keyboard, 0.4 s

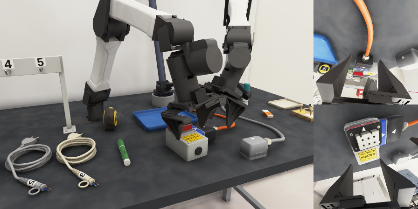R 82 268 571, 28 96 -9, 84 -21 50, 75. L 197 295 698, -43 87 -24, 49 0 -87, 75. Camera 347, 0 33 95, 100 1 0

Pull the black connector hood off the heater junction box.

R> d12 f22 w10 j1 L> a25 f18 s18 k3 e1 j3
